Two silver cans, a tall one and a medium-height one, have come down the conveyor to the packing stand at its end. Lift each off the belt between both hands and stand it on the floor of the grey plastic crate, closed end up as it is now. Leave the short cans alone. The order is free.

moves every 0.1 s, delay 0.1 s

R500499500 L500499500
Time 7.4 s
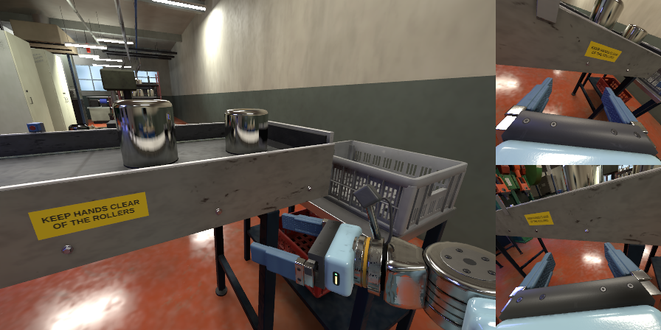C518 R511552320419514557557501582094e537556211 L417551271500523597598481504094e480559171 E473518

R500497500 L500497500
R500491500e500492500 L500491500e500492500
R500483501e500483500 L500483501e500484500
R500476501e500477500 L500476501e500477500
R500471500e500476501 L500471500e500476501
R500471500e500476501 L500471500e500476501
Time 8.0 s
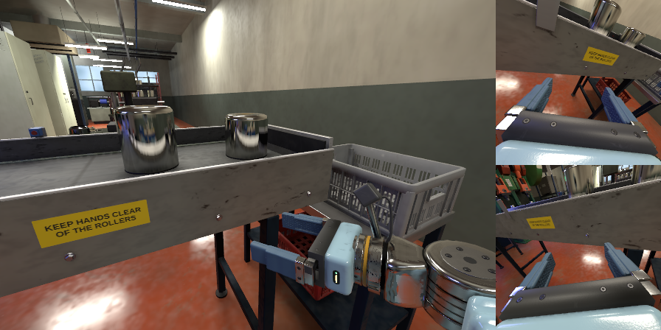C518 R511552320419514557557501582094e537556211 L417551272500523597598481504094e480559171 E473518

R500474500e500477500 L500474500e500476501
R500477500e500477500 L500477500e500477500
R500476500e500477500 L500476500e500477500
R500476500e500477500 L500475500e500477500
R500477501e501477500 L500477501e500477500
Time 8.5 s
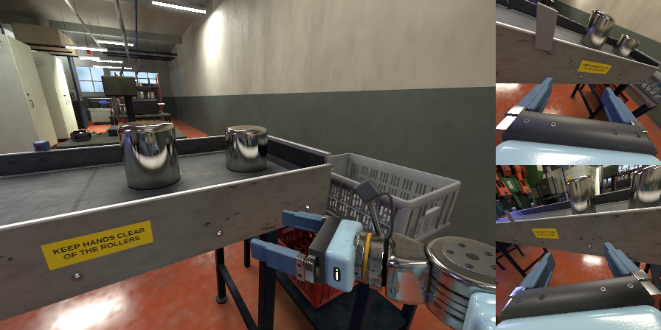C518 R511550320419514557557501582094e537556211 L417550271500523597598481504094e480559172 E473518

R500477501e500477500 L500477500e500477500
R500479500e500477500 L500479500e500478499
R500485500e500479499 L500484500e500480498
R500492500
hold
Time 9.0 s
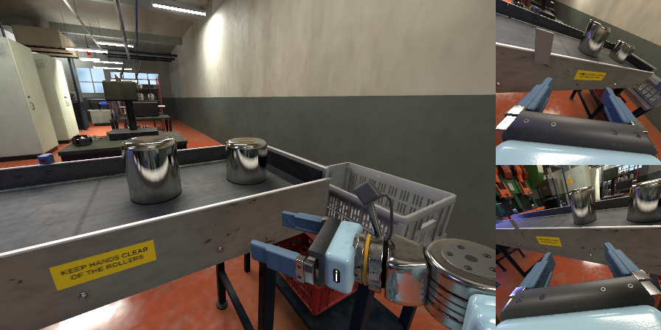C518 R511552320419514557557501582094e537556211 L417551271500523597598481504094e480559171 E473518

hold
hold
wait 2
E491507
E471524
E451540
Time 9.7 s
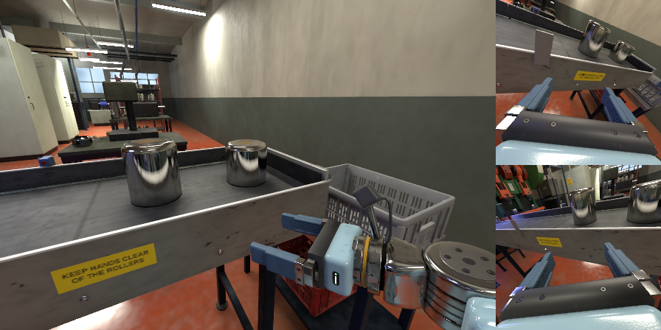C518 R510552320418514556557501582094e537556211 L416551271500523597598481505094e480559171 E473518

E445544
E459532
hold
hold
hold
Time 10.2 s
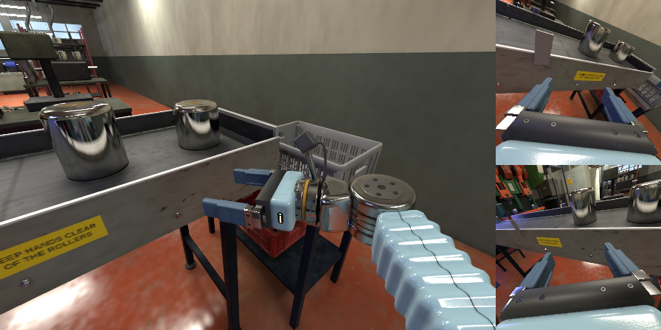C528 R489547321408514537538501593094e539551220 L408547253479523595595481526094e492554169 E460528

hold
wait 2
R503500503499501498460
R507501507498501495460
R512502514496502491460
R518503520495503488460
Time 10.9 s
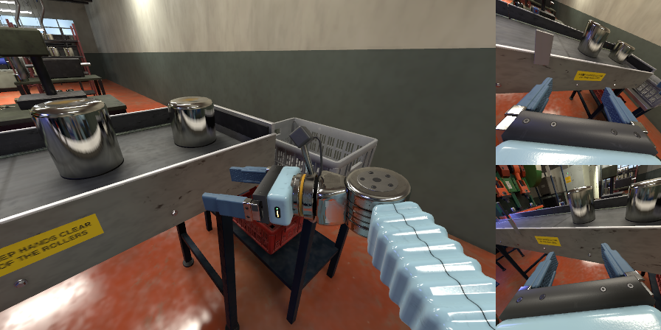C528 R490548323409518537538501592068e538549223 L408547252478523595595481526094e492554169 E460529

R525505527493505485500
R531506533492507483500
R537506539492508482500
R540505543492508484500e493479543
R543504545493508486500e496480545
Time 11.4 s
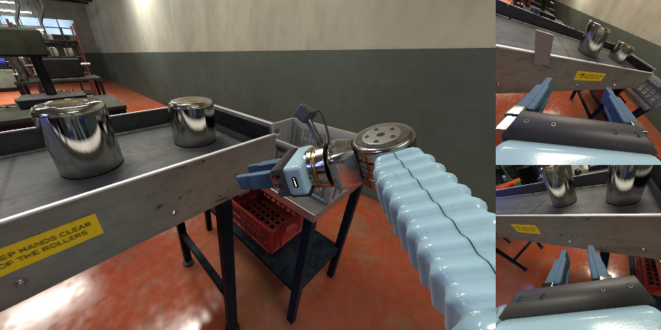C528 R504550337421545542547501588036e535540239 L408547252478523595595481526094e492554169 E460529

R543504546494509488500
R543504546495509490500
R543504547495509492500
R543503547496509494500
R543503546497509495500
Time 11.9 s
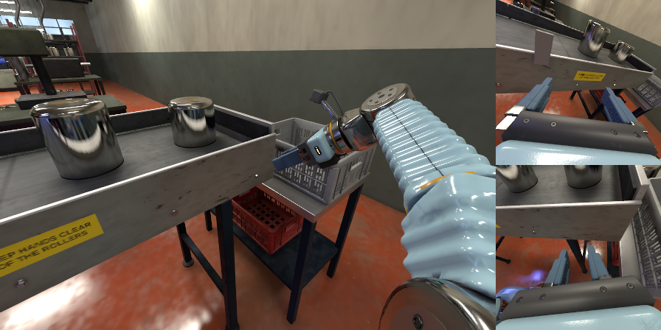C528 R525553360437563546559500581036e538534261 L408547252478523595595481526094e492554169 E460529

R542503546498509496500
R541503546498509496500
R539504544499509497500
R536507540499509497500
R529509533499508498500
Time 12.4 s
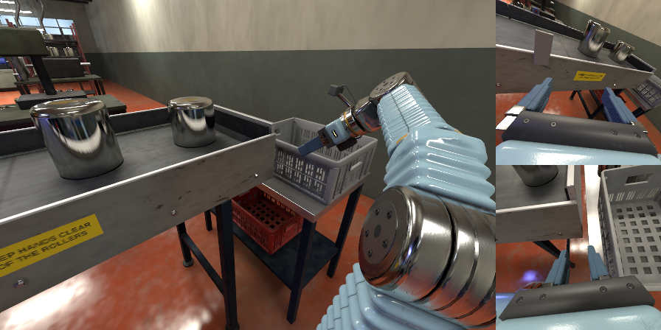C529 R545555381448569551570500572036e545534282 L408547252478523595595481526094e492554168 E460529

R522510526498507499500
R514509517499505500500
R508507510500503500500
hold
R501500501500501500500
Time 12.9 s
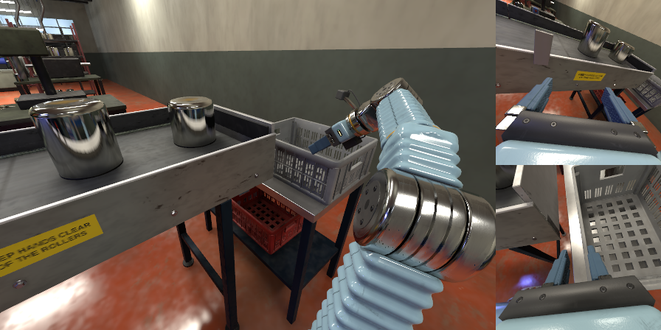C529 R553560391453571553575500566036e547536289 L408547252478523595595481526094e492554168 E460529

hold
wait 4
R499497499
R499496499
hold
R499498499
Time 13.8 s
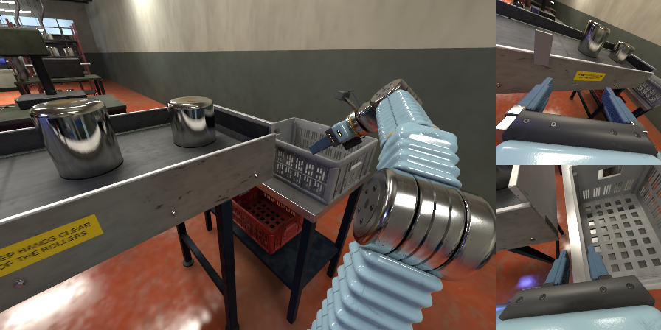C529 R554560391454571554576500565036e548536289 L408547252478523595595481526094e492554168 E460529

hold
hold
R500503503
R501508507
R499517510499500499500
R497522509
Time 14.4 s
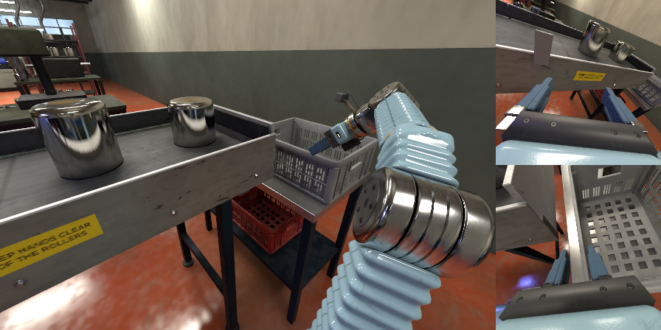C529 R554563393454571554576500565036e548537290 L408547252478523595595481526094e492554168 E460529

R495523507498500498500
R496520505498500498500
R497516503498500498500
R498512501498500498500
R499505500
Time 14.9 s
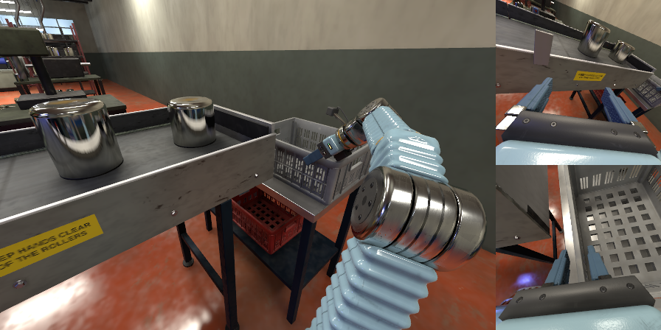C529 R552573396456574551576500565036e548537292 L408547252478523595595481526094e492554168 E460529

hold
hold
R499498499500500500464
hold
hold
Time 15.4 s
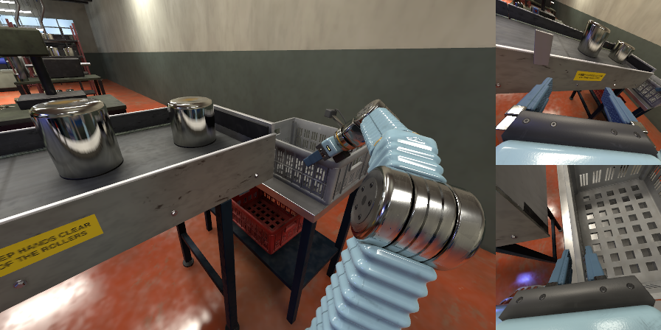C529 R552574397456575551576500565015e548537292 L408547252478523595595481526094e492554168 E460529

hold
hold
hold
R498498497500501501500
R496498495500502501500
R493498491499504501500
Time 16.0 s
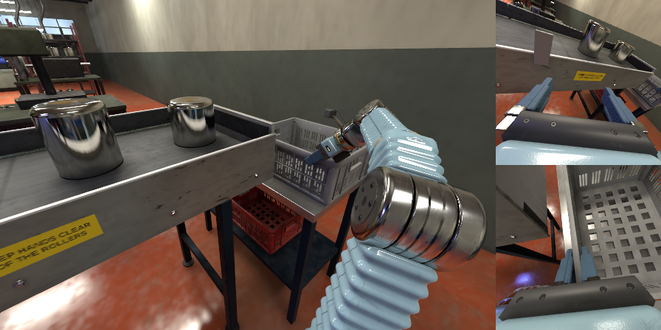C529 R552574396457574552577499564015e548537291 L408547252478523595595481526094e492554168 E460529

R491498488499507501500
R488499484499510501500
R485499481499512501500e483493471
R483499479499513501500
R483499479499515501500
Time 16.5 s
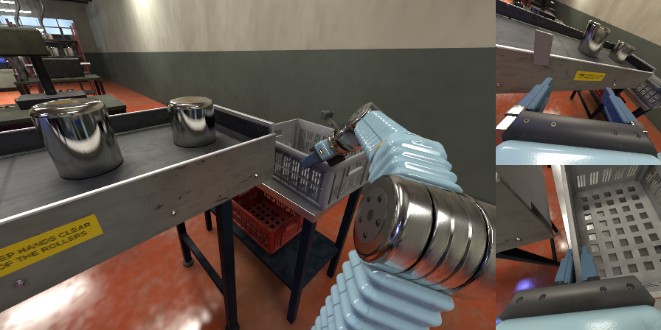C529 R546574390465574557584499554015e542534279 L408547252478523595595481526094e492554169 E460529

R483499480499515501500
R484499481499515501500
R484499483499515501500
R484498484499515502500
R484498484499515502500
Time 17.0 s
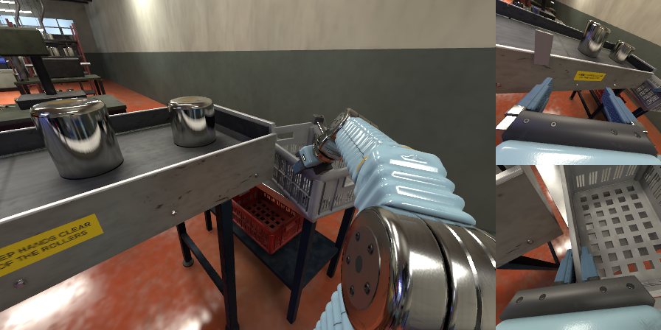C528 R539574382479574563594499533015e531532266 L408546252478523595595481526094e492554169 E460529

R484498485500515501500
R485498486500515501500
R484498487500515501500
R484498488500515501500e459506489
R483498489500515501500e452509492
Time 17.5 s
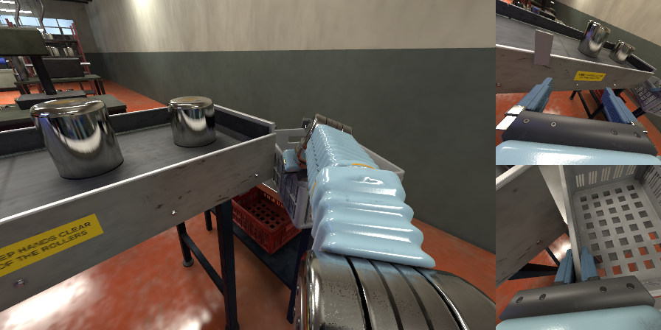C529 R531574375494574567600499509015e515534258 L408546252478523595595481526094e492554169 E460529

R483498490500515501500e448512496
R483498492500514501500e448515499
R484498494500513501500e450516503
R485498495500511501500e454517505
R487498496500510501500e462516505
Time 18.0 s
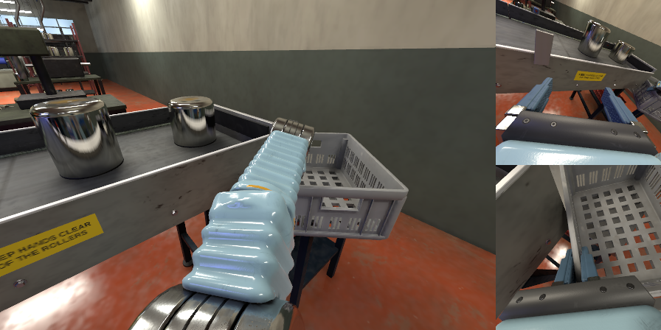C529 R524574372508575566599499489015e496539257 L408546252478523595595481526094e492554169 E460529

R490498496500508501500e471514505
R494498497501506501500e479511504
R497498498501504501500e484508504
R498498499
hold
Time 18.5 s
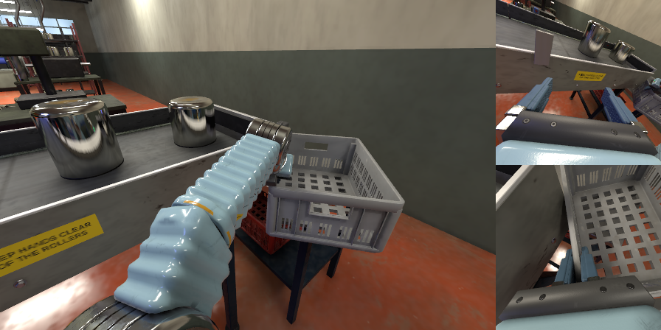C529 R519574370516574565598499478015e481546259 L408547252478523595595481526094e492554169 E460529

hold
hold
R500498499500501501521
hold
hold
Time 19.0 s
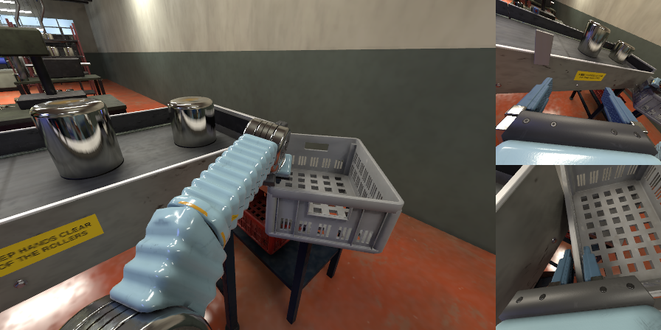C528 R519574370516575565597499477029e481546260 L408547252478523595595481526094e492554169 E460529

hold
R501496499501500501500e496503500
R500489497503500500500e490507500
R500480495505500499500e484511501
R499472494507500498500e482513500
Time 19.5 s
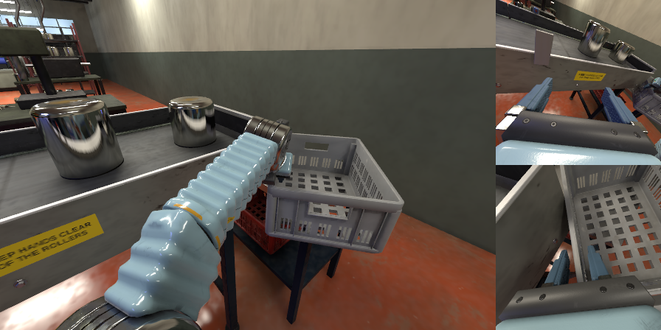C528 R519572370516573566597500477036e479547260 L408547252478523595595481526094e492554169 E460529

R499471494507500499500e488509499
R499475494505500499500
R499484496
R500492498
hold
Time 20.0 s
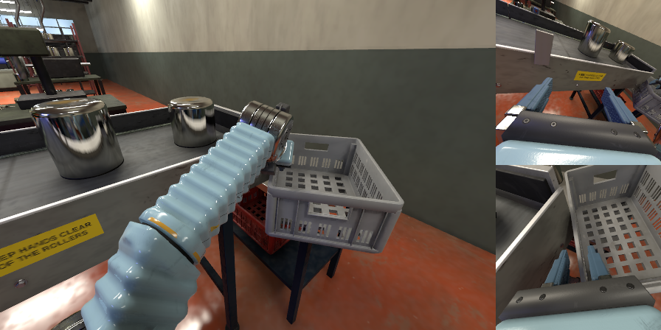C528 R518561367517567572597500477036e475551259 L408547252478523595595481526094e492554169 E460529

hold
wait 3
R502500501
hold
hold
hold
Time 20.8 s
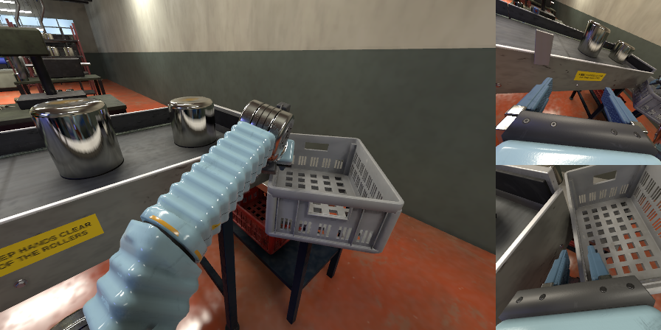C528 R519561367517567572597500477036e475550259 L408547252478523595595481526094e492554169 E460529

R497496499500498500464 L499498502499501501460
R493491499500496499500 L498497505497503502460
R486484498500493499500 L497495509494506503460
R480477497500490498500 L496494513493509505460
R473471497500487498500 L495493517492512507460
R468467497500484497500 L495493519491513509460
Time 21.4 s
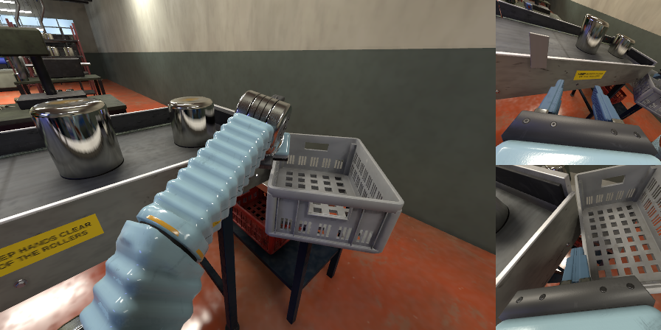C528 R514556367512567573599498485000e477549257 L406545255484528595597486521047e486550169 E460529

R464467499500482497500 L495492521491514510467
R462468500500482497500 L495491522492515510500
R460472503501482498500 L494490524493515510500
R458476505501482498500 L494490526493515511500
R456482507502482498500 L493489530493514512500
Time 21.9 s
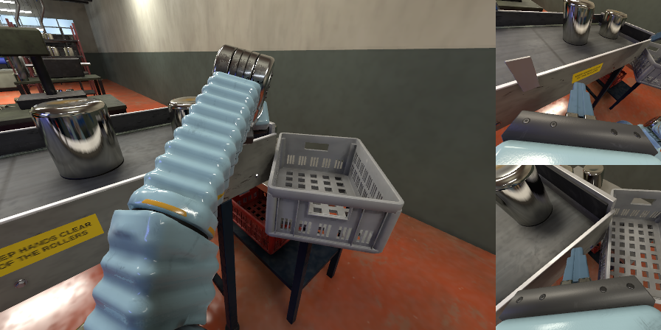C528 R496541366495567574599493513000e485544257 L403542266501541591600503498000e468542173 E460529

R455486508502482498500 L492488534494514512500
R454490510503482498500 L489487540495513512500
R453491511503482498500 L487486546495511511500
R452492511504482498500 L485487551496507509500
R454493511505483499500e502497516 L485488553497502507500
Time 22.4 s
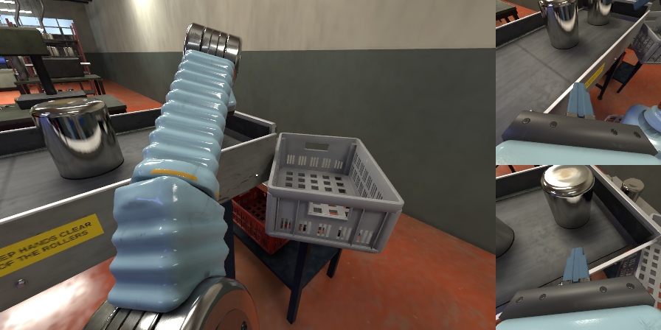C529 R471535371474565571589487544000e491540263 L398536286512553584593522472000e440535186 E460529

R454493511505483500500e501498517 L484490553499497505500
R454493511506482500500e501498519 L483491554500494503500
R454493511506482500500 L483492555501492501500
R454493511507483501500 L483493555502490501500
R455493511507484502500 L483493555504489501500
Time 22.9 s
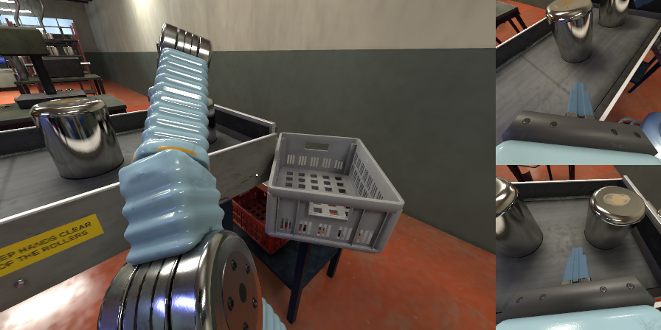C529 R451532376456560567574482565000e491540270 L390533310506556582593527475000e420538199 E460529

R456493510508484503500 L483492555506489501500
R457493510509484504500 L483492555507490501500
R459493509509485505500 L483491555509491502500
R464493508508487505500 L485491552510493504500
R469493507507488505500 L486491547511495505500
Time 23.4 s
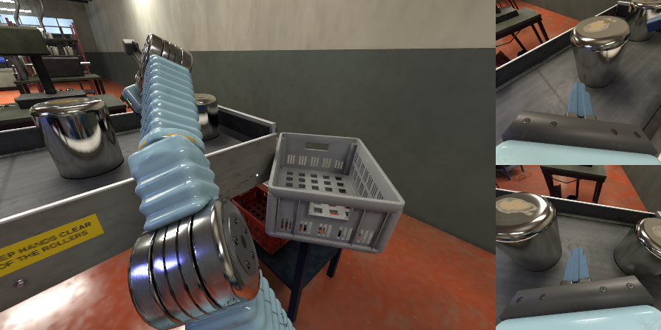C529 R427529380435548559554475580000e491540282 L380530339490548587595530495000e408545226 E460529

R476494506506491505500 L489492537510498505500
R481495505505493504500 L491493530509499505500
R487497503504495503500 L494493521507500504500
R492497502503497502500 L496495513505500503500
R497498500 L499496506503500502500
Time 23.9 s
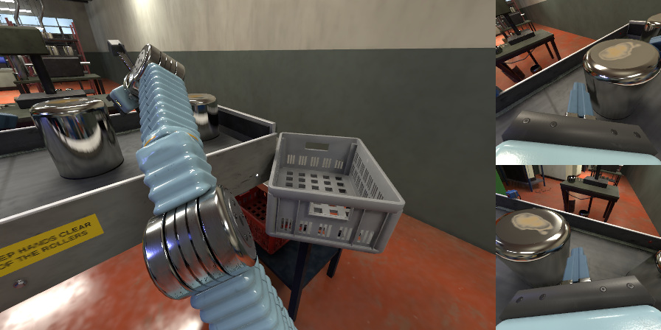C529 R416527383425539554545471584000e490541287 L374527355485535593593536501000e407550237 E460529

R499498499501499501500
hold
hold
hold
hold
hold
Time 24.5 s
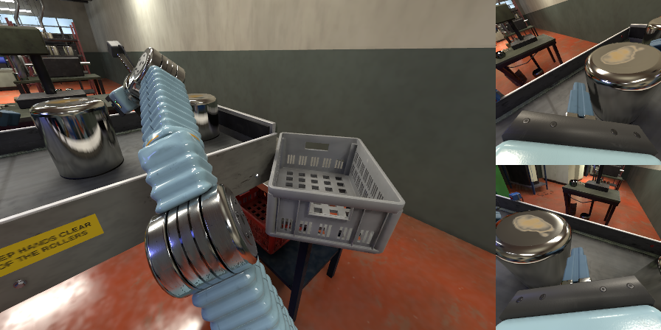C529 R415527383424538553544470584000e490541287 L374527356484533593593538502000e407550237 E460529

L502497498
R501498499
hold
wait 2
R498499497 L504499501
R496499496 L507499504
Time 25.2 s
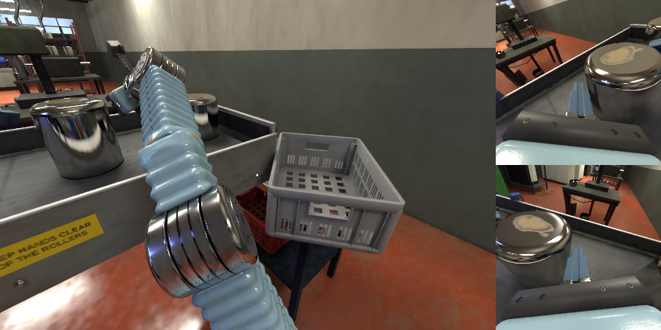C529 R415527383424538553544470584000e490541287 L375527356484533593593538502000e407549237 E460529

R494499494 L510499505
R494498494 L509499505
R494498494 L508498504
R495498496 L506498503
R495498496 L506499502
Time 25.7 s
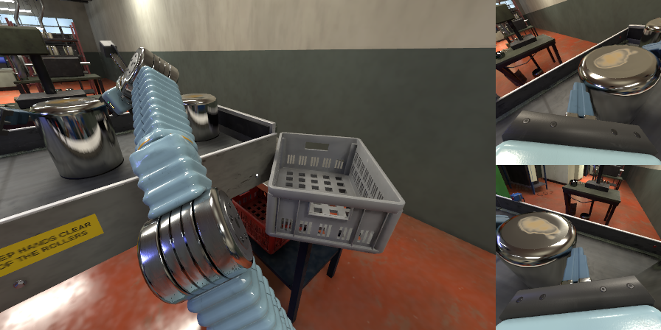C529 R413527381425538554545470584000e489542286 L378527358484533593593538503000e408549239 E460529

R496498496 L506498502
R498496495 L507496501
R500493494 L508493500
R504488493 L512487499501501500500
R507484493 L516483498502502500500
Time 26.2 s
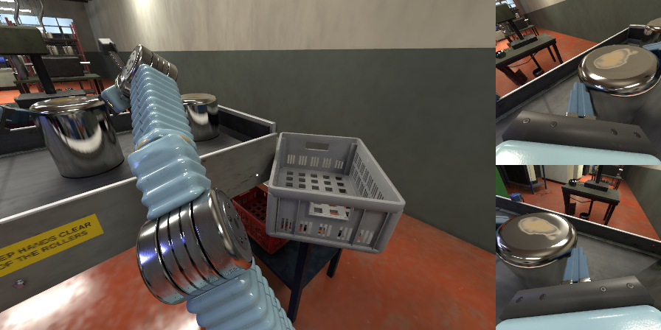C529 R414525380425538554545470584000e489542286 L379525358483533593593538503000e410549239 E460529

R511481492 L520481497503502500500
R512481491 L521481496
R511484491 L520484497502502500500
R508489493499498500500 L516489498
L511494500
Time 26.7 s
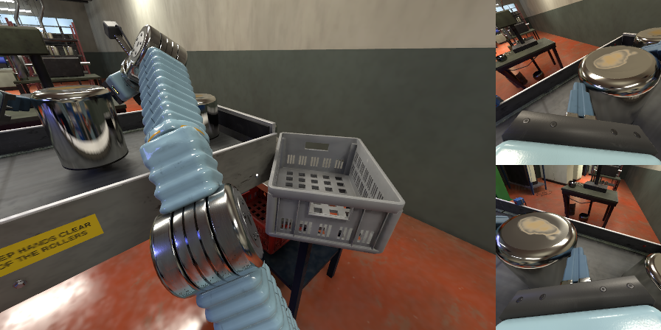C529 R420519379425539554545470584000e493540286 L385519356484531594593538503000e413547238 E460529

R499496495
hold
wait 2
R502495495 L509495499
R508493494 L513492497501502500500
R517489492501499501500 L521489496
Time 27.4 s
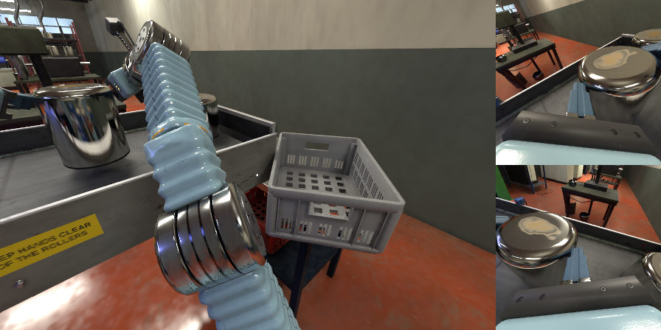C529 R422518378425539554545471584000e494539286 L387518355484531594593538503000e414546237 E460529

R523487491 L528487495500503500500
R533484489500501500500 L538485495500504500500
R541484488500501500500 L545482494500504500500
R546484487500502501500 L549484494499504500500
R548485488500502501500 L552485495499505500500e514496504
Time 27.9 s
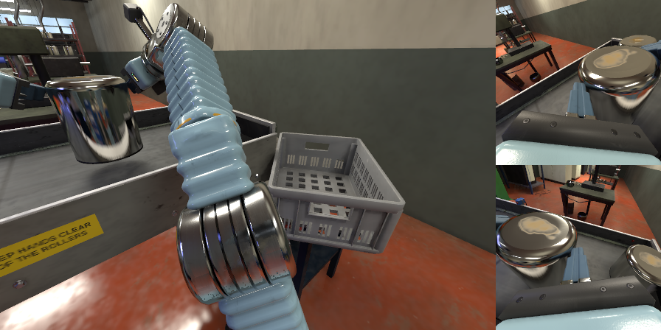C529 R437512375426539555547470583000e504535280 L401512353487531594592538500000e420543236 E460529

R549487488500502500500 L552487495499506499500e513497504
R549489488500502500500 L553488496500506499500e513496503
R550490488500503499500 L554489496500506500500e514494500
R550491489499503498500 L554491496501506500500e514495499
R550493489497503497500 L553492497501506500500e514495499
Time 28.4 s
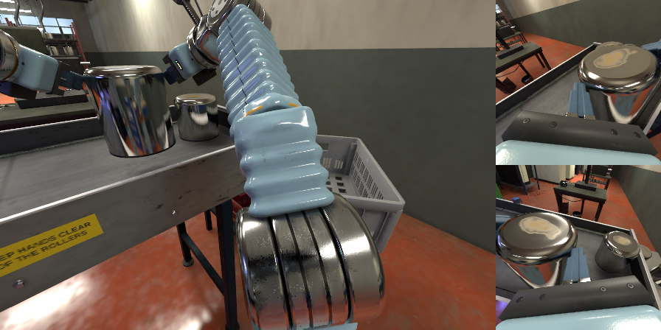C529 R462507371430539560552470580000e515533272 L424507351494533594592538492000e426540236 E460529

R551494489496503497500 L554494497502506500500e514497500
R551495489496503496500 L554494497502506500500e514496500
R550496489496504495500 L554496497502507500500e517496499
R551496489496504495500 L554496498502507500500e521494499
R550496489496504496500 L554497498502507500500e524495498
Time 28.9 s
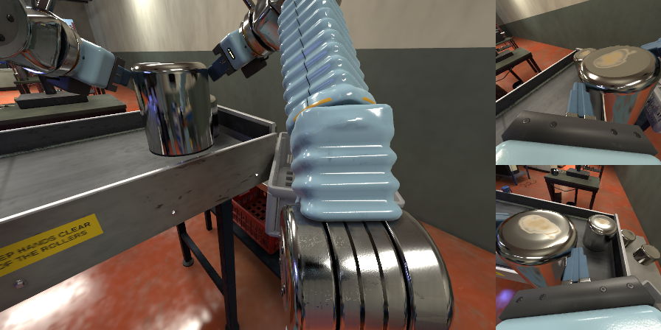C529 R487506367437548562555472578000e523532272 L448505350502532595591538485000e434538235 E460529

R551497490495504496500 L554497499502507499500e525496500
R550498490495505495500 L554498499501507499500e525497502
R551499491495506495500 L555499501501508499500e525498504
R551500491495506495500 L555501501502508500500e525500505
R552503493494505496500 L555504503502508500500e524502506
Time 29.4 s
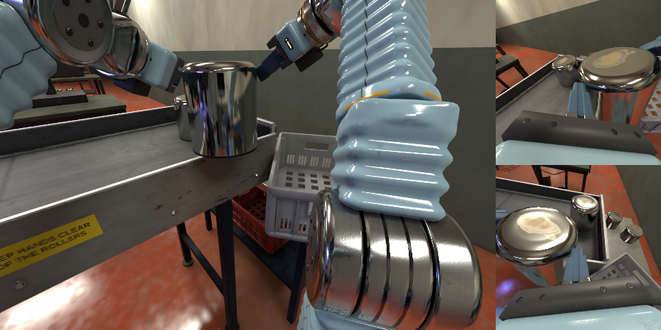C529 R510506363446556563560473575000e528532275 L470506350511530595590538478000e443537235 E460529

R551506495494506496500 L555507505502508500500e523504508
R550510498495506496500 L554510508502508499500e521504510
R549514500495507496500 L553514511502509499500e520506513
R547516504496506497500 L551516515502508499500
R545517507497506498500 L550518517503508499500
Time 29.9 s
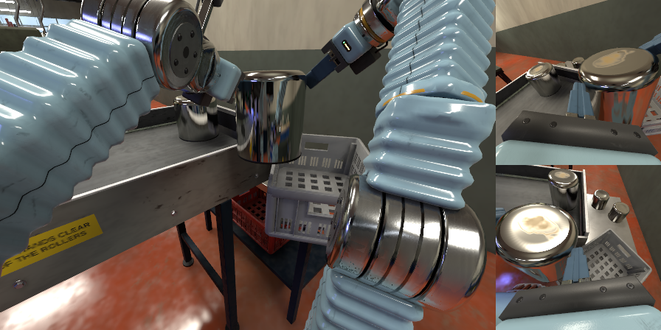C529 R538511363459566563567476570000e537533282 L497511355523528593586538467000e456539241 E460529

R544517511498504499500 L549518520504507499500
R542517514499504500500 L547518521505507498500
R540519518499502500500 L546519522505505498500
R536523520 L542523522505504498500
R531528521500498500500 L538528520
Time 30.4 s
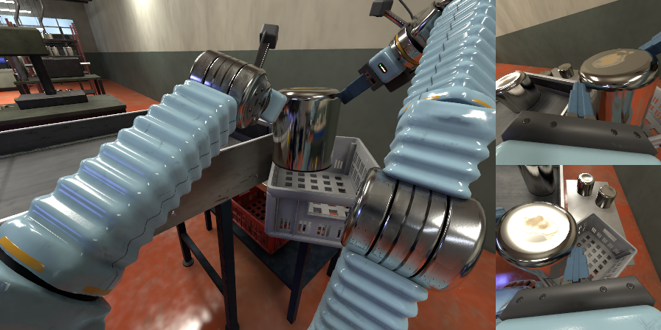C529 R558520369464568564572477566000e543535286 L516520365531523592584539462000e464544248 E460529

R526534521501497500500 L532534519501502500500
R520537520501496500500 L526538518498501501500
R516540520501496500500 L522540517497500501500
R513539519501496500500 L519539515496500501500
R511537517501496501500 L517537513496500501500
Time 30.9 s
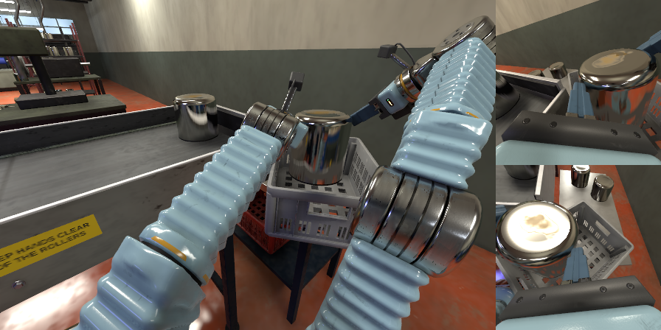C529 R572539381462568562569476569000e548537291 L530539376531524592584539461000e477553256 E460529

R509534516501496501500 L516535512496500501500
R508532515501497501500 L515533511496500501500
R507529512501497501500 L513529508497500501500
R505526510501496501500 L512527506497500501500
R504524508501496501500 L511523504497499501500
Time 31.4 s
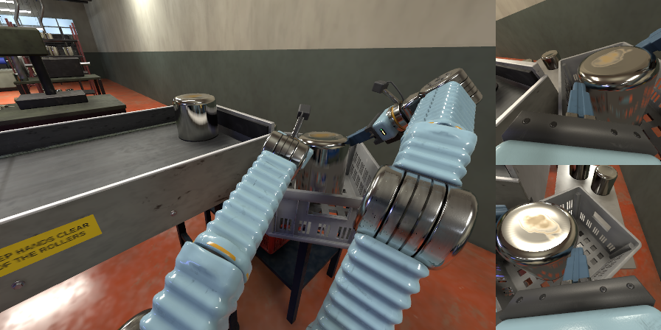C529 R577556389458567561566476571000e551539295 L535556382529531590583538460000e483560261 E460529

R504521507501496501500 L510522503497499501500
R503518505500496501500 L509518501497499501500
R501515504 L508516499497499501500
R500512503501497500500 L507512498
R499510501501497501500 L506509498498500500500
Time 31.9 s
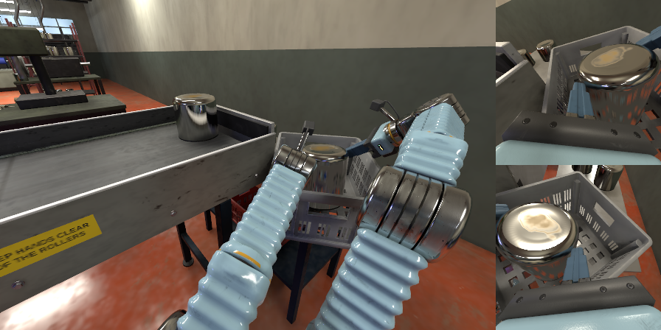C529 R579566392456567560563475574000e553540297 L538566384526537589584538460000e487565262 E460529

R499507501 L505507499
R498504500500498501500 L504505499499500500500
R498503500500498500500
hold
hold
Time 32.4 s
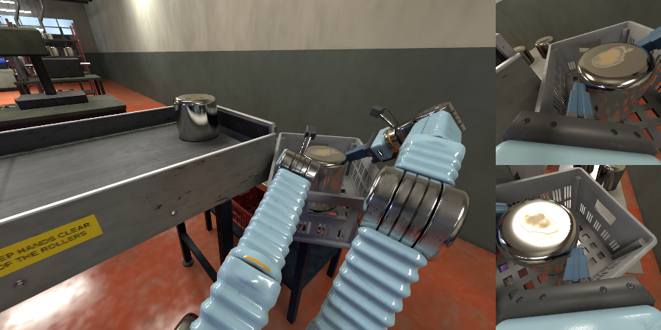C529 R580569393454566560561474575000e554541299 L539568384525538589584538461000e490566263 E460529

hold
R498500500 L503503499
R499499500 L502501499
R500498501 L501501498
R501498500 L499501498e503500499
R501498500 L498500497e503499497
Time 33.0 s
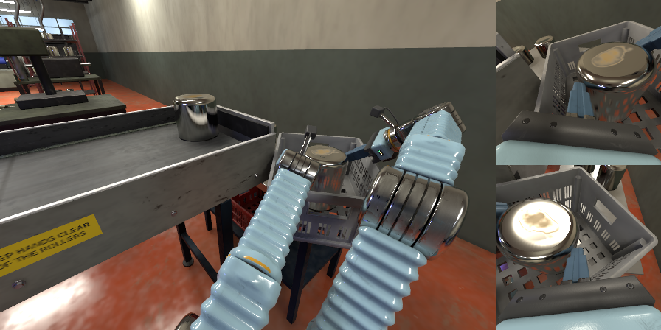C529 R581569393453566559560475576000e555541299 L539568384525538589584537461000e489566263 E460529

R502498499 L497499498e502499498
R504497494 L496493498501502500500e498498499
R505496488 L494487497501503501500e494495500
R505495478499501501500 L489479493502505502500e487488497
R504495469498502502500 L483473488501507504500e480480493
